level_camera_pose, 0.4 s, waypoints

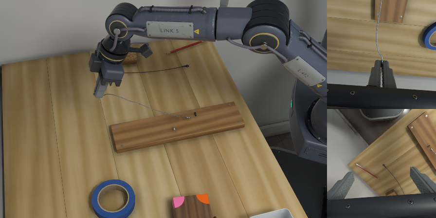R 209 676 1032, 0 100 0, -32 0 -95, 110. L -145 776 736, -32 94 -9, 27 0 -96, 3. Camera 979, 2 75 66, 100 -3 0
R552669508500600500468500405110 L464694434468594491527500404003

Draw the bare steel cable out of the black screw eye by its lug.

L463691433468594491527500404000
